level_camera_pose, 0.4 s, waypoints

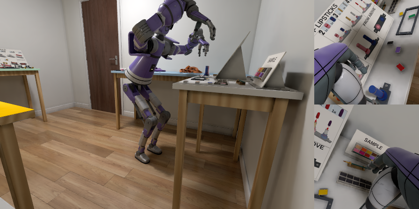R 242 -147 862, 0 100 0, 78 0 -62, 96, tips 15 -12 123, 21 106 124, 4 106 125, -13 107 122. L 393 -100 1341, 1 100 0, -40 0 92, 39, tips 15 -9 124, 15 -84 126, 6 -43 74, -10 -41 66. Base. Camera 929, 1 26 97, 100 -2 0
R560463466500600500578500438096t500500500i500500500m500500500r500500500 L598475585501600500460500592039t500500500i500500500m500500500r500500500 B500500500

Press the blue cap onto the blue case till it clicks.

done
